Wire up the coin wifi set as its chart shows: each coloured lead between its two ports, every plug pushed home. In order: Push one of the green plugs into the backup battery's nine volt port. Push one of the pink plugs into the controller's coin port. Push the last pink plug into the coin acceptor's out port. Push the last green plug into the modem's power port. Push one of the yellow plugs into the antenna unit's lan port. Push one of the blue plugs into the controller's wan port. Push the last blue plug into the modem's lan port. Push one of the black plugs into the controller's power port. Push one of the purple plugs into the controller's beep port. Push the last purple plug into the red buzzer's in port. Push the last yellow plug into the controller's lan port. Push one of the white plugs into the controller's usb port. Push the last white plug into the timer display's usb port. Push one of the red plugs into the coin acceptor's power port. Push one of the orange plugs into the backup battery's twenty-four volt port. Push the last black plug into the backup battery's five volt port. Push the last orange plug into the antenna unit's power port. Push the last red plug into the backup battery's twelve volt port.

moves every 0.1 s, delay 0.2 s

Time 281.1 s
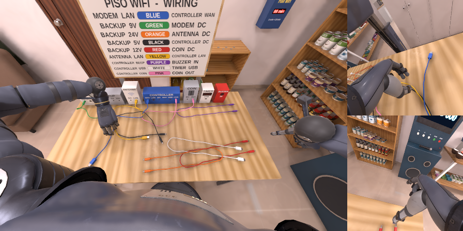C554 R628615304505594534599500486072t515488623i515606624m506543574r490540566l479539560e641550225 L421631323489599496457499590025t515473625i524433625m506433626r490460566l478461560e377553291 E513554

L486500479500480500500
L486501480500480499500
L485501480500481499500
L485501479500481499500
L486503479501481499500
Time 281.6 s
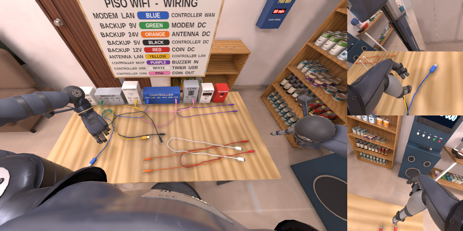C554 R628615304505594534599500486072t515488623i515606624m506543574r490540566l479539560e641550225 L413631312492599493428499569025t515473625i524433625m506433626r490460566l478461560e369552272 E513554

L486508479501481500500
L486514480500482500500
L487519482500483499500
Re500499500 L490518487500487499500e500501482
L493513491500492500500
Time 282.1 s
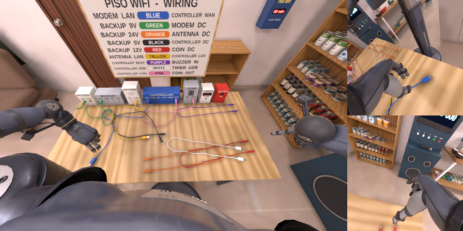C554 R628615304505594534599500486072t515488623i515606624m506543574r490540566l479539560e641550225 L405635301495600491409499541025t515473625i524433625m506433626r490460566l478461560e366550253 E513554

L497506496500496500500
hold
hold
hold
hold
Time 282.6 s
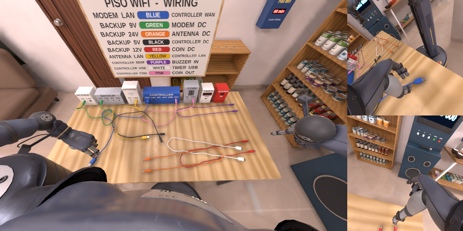C554 R628614304505594534599500486072t515488623i515606624m506543574r490540566l479539560e641550225 L402640297497600491404500527025t515473625i524433625m506433626r490460566l478461560e366550248 E513554

hold
L501500500
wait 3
L499505495500504500500
L497511490500508500500
L496516487499511500500
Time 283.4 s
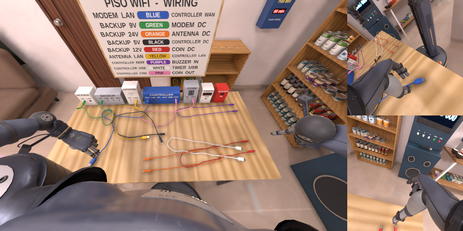C554 R628614304505594534599500486072t515488623i515606624m506543574r490540566l479539560e641550225 L403640297497600491404500528025t515473625i524433625m506433626r490460566l478461560e366550248 E513554

L496518487499510501500
L498517492499506501500
L499515497
L499512499500501500500
L500509500
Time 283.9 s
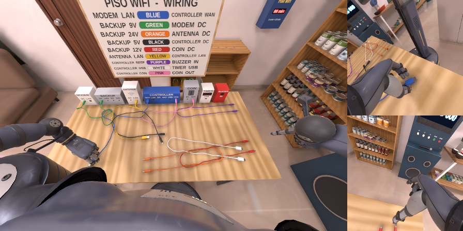C554 R628614304505594534599500486072t515488623i515606624m506543574r490540566l479539560e641550225 L401649291495599490409500542025t515473625i524433625m506433626r490460566l478461560e366550254 E513554

hold
hold
Lt501500500m500498501
hold
Lt501495500i500503500m500502501
Lt500494500i500504500m500503501
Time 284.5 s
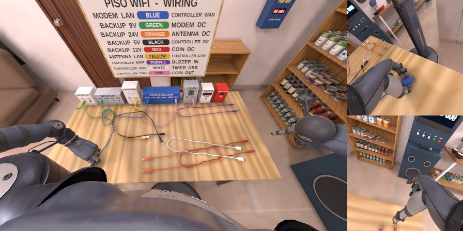C554 R628615304505594534599500486072t515488623i515606624m506543574r490540566l479539560e641550225 L401651291495599490409500542024t515473625i524433625m506434624r490460566l478461560e366550256 E513554

Lt500494500i500504500m500504501
Lt500494499i500504500m500504500
L498503501t500495499i500504500m500505500
Lt500500499i500502500
Lt500497499m500501500
Lt501490497i499503499m500503499r500500498l500500498
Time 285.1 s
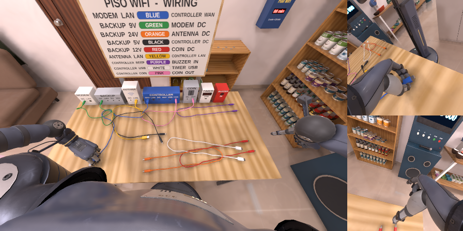C554 R628615304505594534599500486072t515488623i515606624m506543574r490540566l479539560e640550225 L401651291496599490409500542014t515466624i524438625m506438625r490460566l478461560e366550256 E513554

Lt502485496i498506498m499505498r500500497l501500497
Lr500500497
Lr500500497l501499497
Li499507498m500506498r500500497
Lr500500497l500500498
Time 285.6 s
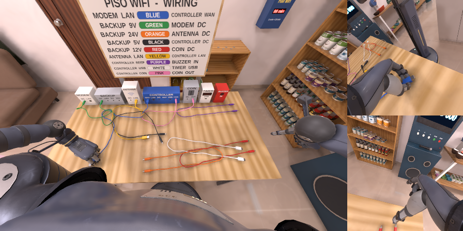C554 R628615304505594534599500486072t515488623i515606624m506543574r490540566l479539560e640550225 L401651291496599490409500542011t515465624i523439625m506438624r490460563l479461557e366550256 E513554

Lr500500497l500500498
hold
L498501501t502484494i499508497m500507498r500499498l500499498
L499498501t503476490i498512495m499511496
L499493501t503474489i498513495m499512495r500499498l500499498
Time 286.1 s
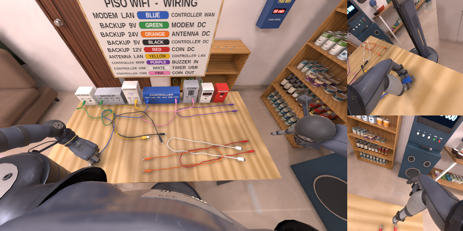C554 R628615304505594534599500486072t515488623i515606624m506543574r490540566l479539560e640550225 L401651291495599490409500542011t515465624i523439625m506438624r490460559l479460553e366550256 E513554

L499484501500501500500i498514495
L498475502500504500500r499499499l500499499
L497468506499508500500
L494466511499513501500
L493469514499516501500r500498499
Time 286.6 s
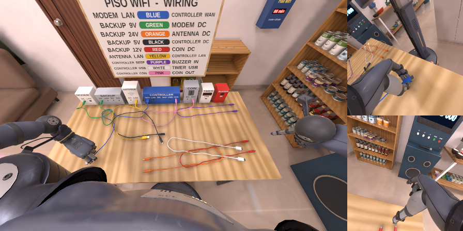C554 R628614304505594534599500486072t515488623i515606624m506543574r490540566l479539560e641550226 L400641293495599490412500548010t515464624i523439625m506439625r490458557l478458551e366549251 E513554

L492475516498518501500
L491485516498519501500
L492493516499520501500
L492498515499519501500
L491500515499519501500
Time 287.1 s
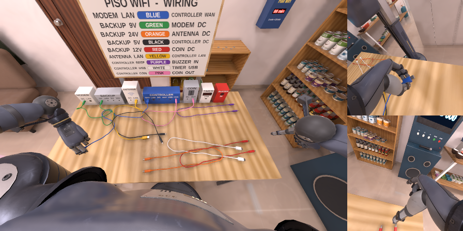C554 R628614304505594534599500486072t515488623i515606624m506543574r490540566l479539560e641550225 L396631299491599491429500571010t515464624i523439625m506439625r490457556l478458551e366549256 E513554

L491501515499519502500
L491500515499519502500
L492500515499519502500
L491500515499519501500
L491500515500519501500
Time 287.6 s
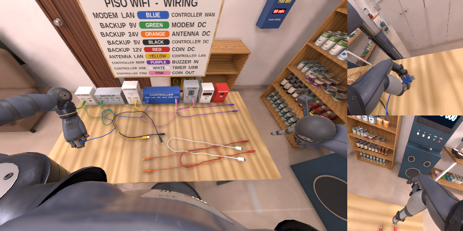C554 R628614304505594534599500486072t515488623i515606624m506543574r490540566l479539560e641550225 L391630308486599493458500591010t515464624i523439625m506439625r490457556l478458551e368551268 E513554

L491500515500519502500
L491500515500519502500
L492500515500519502500e504500513
L492500514500519502500e503499512
L491500514500519501500e503500510
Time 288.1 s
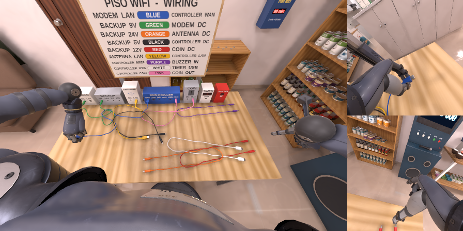C554 R628614304505594534599500486072t515488623i515606624m506543574r490540566l479539560e641550225 L387630316482598499492500600010t515464624i523439625m506439625r490457556l478458551e370553276 E513554

L491500515500519501500e502501508
L491499515500519502500e502500507
L491499515501519502500
L491500515501519501500
L491500514501519501500
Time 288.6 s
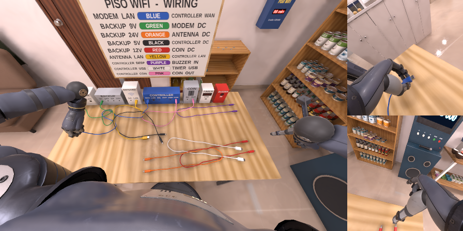C554 R628615304505594534599500486072t515488623i515606624m506543574r490540566l479539560e641550225 L381631325480598506531500595010t515464624i523439625m506439625r490457556l478458551e372553281 E513554

L491500514501519502500
L491500514501519502500t502475489
L491500515501519501500
L490500515501519501500
L490499514501519501500
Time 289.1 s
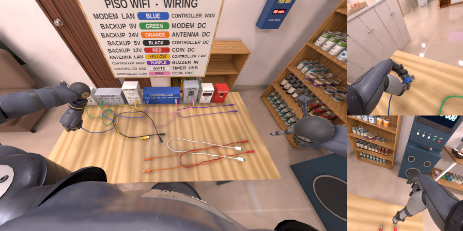C554 R628615304505594534599500486072t515488623i515606624m506543574r490540566l479539560e641550225 L377631333482597514562500579010t514464624i523439625m506439625r490457556l478458551e372553281 E513554

L490499514501519501500
L490500514501519501500
L490500514501519501500
L490500515501519501500
L490500515502519501500
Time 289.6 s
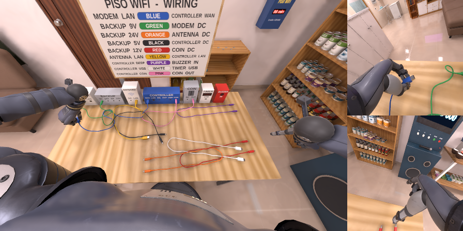C554 R628615304505594534599500486072t515488623i515606624m506543574r490540566l479539560e641550226 L372631341486597520583500555010t514464624i523439625m506439625r490457556l478458551e371553279 E513554

L490500515502519501500
L490499515502519501500
L490499515501519501500
L491500515501518500500
L492502517502516500500
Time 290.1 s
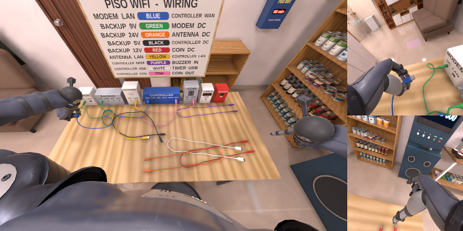C554 R628615304505594534599500486072t515488623i515606624m506543574r490540566l479539560e641550226 L367631349493596526597501523010t514464624i523439625m506439625r490457556l478458551e370552275 E513554

L493504519502511500500
L495506521501506500500
L498506518500503500500
L500505513
L500502506
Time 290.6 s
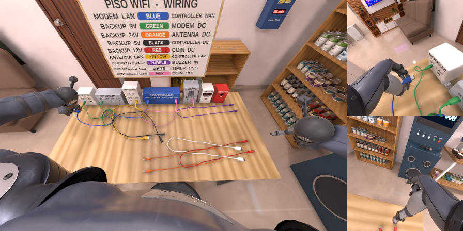C554 R628615304505594534599500486072t515488623i515606624m506543574r490540566l479539560e641550226 L364633359499596529600500502010t514464624i523439625m506439625r490457556l478458551e370553275 E513554

hold
L500499500
hold
L500500500
hold
hold
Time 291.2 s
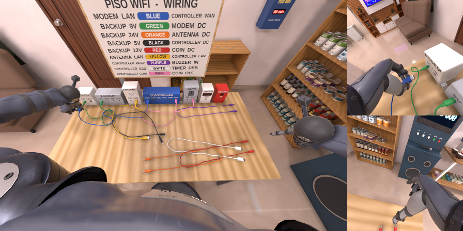C554 R628615304505594534599500486072t515488623i515606624m506543574r490540566l479539560e641550226 L364634362499596529600500501010t514464624i523439625m506439625r490457556l478458551e371553278 E513554

hold
hold
L501502507498500500500
L501504515495500500500
L501506523492500499500e512502531
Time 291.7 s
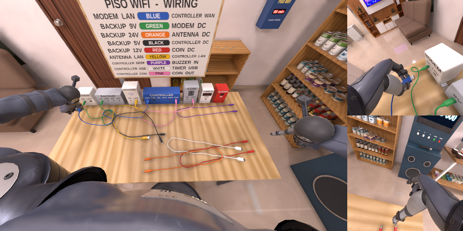C554 R628615304505594534599500486072t515488623i515606624m506543574r490540566l479539560e641550226 L364634363499596528600501502010t514464624i523439625m506439625r490457556l478458551e372554280 E513554

L501508526491500499500
L502510525492500500500
L502516519493500500500
L501513515495500500500
L500509512
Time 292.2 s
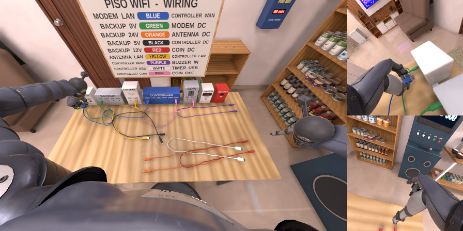C554 R628615304505594534599500486072t515488623i515606624m506543574r490540566l479539560e641550225 L365639373500599515600500502010t514464624i523439625m506439625r490457556l478458551e378555293 E513554

L500504510
L500501509500500500500
L500500507
L500500506
L500500505
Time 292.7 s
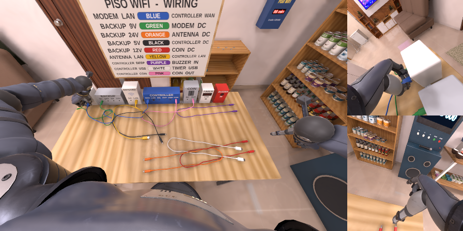C554 R628615304505594534599500486072t515488623i515606624m506543574r490540566l479539560e641550225 L365642379500599511600500502010t514464624i523439625m506439625r490457556l478458551e385558302 E513554

L500499505
Lt503476490m499513494
hold
hold
L501500502500499500500
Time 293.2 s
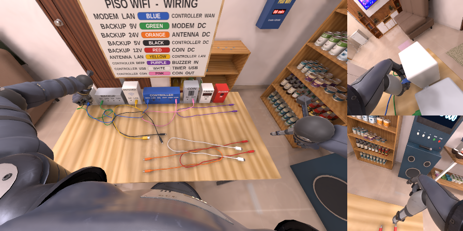C554 R628615304505594534599500486072t515488623i515606624m506543574r490540566l479539560e641550226 L365642381500599511600500502010t513464624i523439625m505439625r490457556l478458551e386559303 E513554

L501500502500498500500
L502500503501497500500
L502499505503498500500
L502499507503500500500
L502499508503501500500
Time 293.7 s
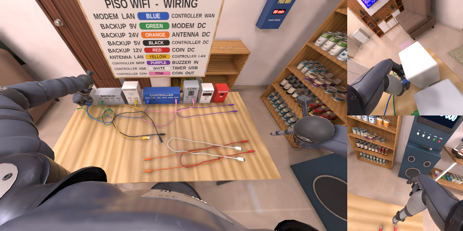C554 R628615304505594534599500486072t515488623i515606624m506543574r490540566l479539560e641550226 L365642381499599511600500505010t513464624i523439625m505439625r490457556l478458551e387559304 E513554

L503499508503501500500t505476490
L504499508503500500500
L504499509503500500500
L503500509503501500500
L502500509t507476490m501513494
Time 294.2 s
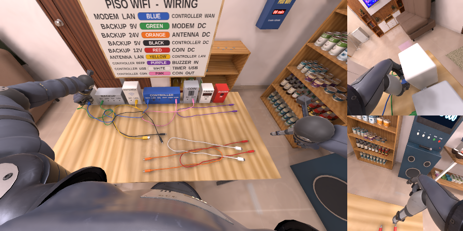C554 R628615304505594534599500486072t515488623i515606624m506543574r490540566l479539560e641550226 L365642383499599515600501506010t512464623i523439625m505438625r490457556l478458551e387559305 E513554

L502499509502501499500
L503499509
Lt510476490
L504499509502501500500
hold
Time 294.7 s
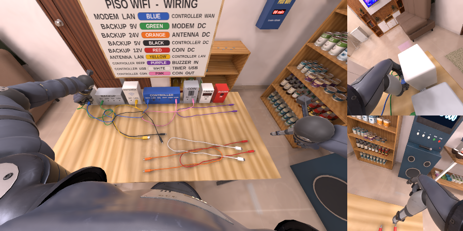C554 R628615304505594534599500486072t515488623i515606624m506543574r490540566l479539560e641550226 L365642383499599516600500505010t510464623i523440625m506438625r490457556l478458551e387560305 E513554

hold
hold
L503499508501503499500t510475490m499514494
L503499508501504499500
hold
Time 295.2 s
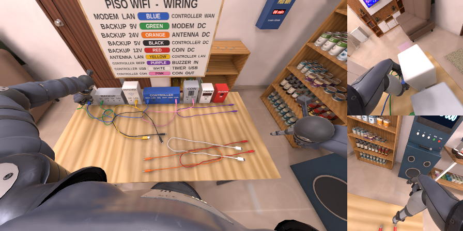C554 R628615304505594534599500486072t515488623i515606624m506543574r490540566l479539560e641550226 L365642384499599517600501505010t511464624i522440625m506439625r490457556l478458551e387559305 E513554

hold
hold
L503500506t506487496i500507498m500507497
L503500503t500499500i500501500m500501500
Lt500501500i500499500m500498500
L503499503t500502500i500497500m500497500
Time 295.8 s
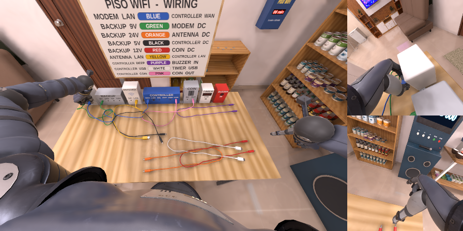C554 R628615304505594534599500486072t515488623i515606624m506543574r490540566l479539560e641550226 L365642383499598517600500503012t512466624i523439625m506439625r490457556l478458551e386559304 E513554

L503496503t500503500i500496500m500496500
L503491501
L505482498501502500500
R500500500 L510475494502503500500
R500500500 L520472488502504500500m500501500
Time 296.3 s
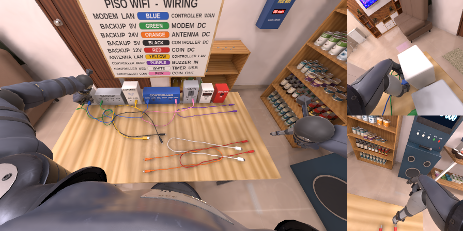C554 R628615304505594534599500486072t515488623i515606624m506543574r490540566l479539560e641550225 L366640383500598518600500502020t511469624i522434625m506434625r490457556l478458551e385558302 E513554

L529474483502505500500t501503500i501500500r500502502l500501502
L537479480503507500500t502503500r500501503l501502503
L542483479504508500500t503502500i501500500r500502506l501502506
L544485478504508499500r500501504
L545485478504508499500m501499500l500500503
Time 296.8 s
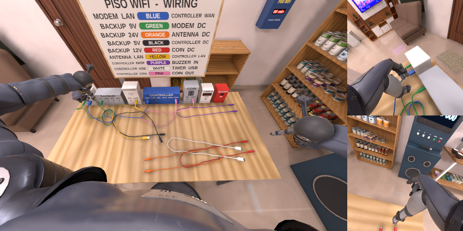C554 R628615304505594534599500486072t515488623i515606624m506543574r490540566l479539560e641550226 L380627375501597522600500492022t513472624i523435625m506435625r490458558l478460553e378553293 E513554

L545485478503508499500r500500502l500500502
L544485478503508499500l500500502
L544486478504508499500r500500502
L544486478504508498500r500500502
L542486479503508498500e500496502
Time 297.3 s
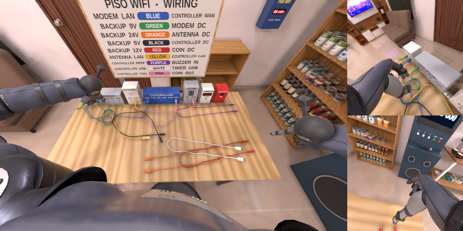C554 R628615304505594534599500486072t515488623i515606624m506543574r490540566l479539560e641550226 L403619363506596529598501478022t514472624i523435625m507434625r490459563l478461559e374552286 E513554

Re500502498 L538487480502507499500r500500502e502496505
L529490485502506499500r500501501e503498506
L519494490501504499500
R500499499 L510497496
hold
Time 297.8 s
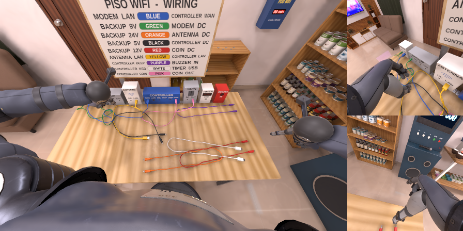C554 R628615304505594534599500486072t515488623i515606624m506543574r490540566l479539560e641550226 L422612353512594533594500466022t514472624i523435625m507434625r490460566l478461559e374551287 E513554

R500500500 L500500500500500500500
hold
hold
B500500506
B500500517
B500500530
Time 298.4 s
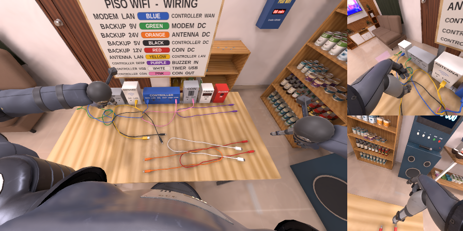C554 R628615304505594534599500486072t515488623i515606624m506543574r490540566l479539560e641551226 L424612353512593533594500465022t514472624i523435625m507434625r490460566l478461559e375551287 E513554

L498501499 B500500541
R498499501 B500500551
B500500561
R499500501 L499500500 B500500568
B500500574
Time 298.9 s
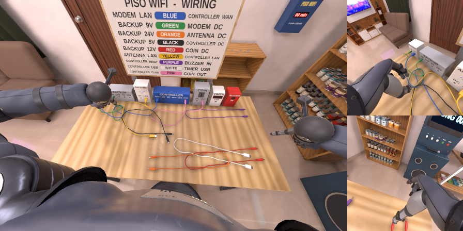C554 R628615304505594534599500486072t515488623i515606624m506543574r490540566l479539560e641550225 L424612352512594533594500465022t514472624i523435625m507434625r490460566l478461559e375551287 E513554

B500500577
L499500499 B500500580
B500500580
B500500578
B500500573
